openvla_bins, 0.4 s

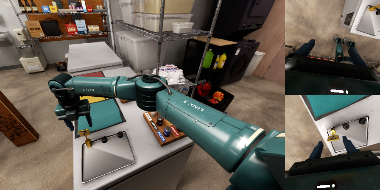R -266 133 531, 0 81 58, 96 -17 23, 64. L -408 144 182, 1 81 59, 91 -25 33, 110. Base. Head -24 36. Camera 1407, 0 -81 -58

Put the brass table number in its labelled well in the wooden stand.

128 128 128 128 128 128 148 128 128 128 128 128 128 255 126 127 128 128 128
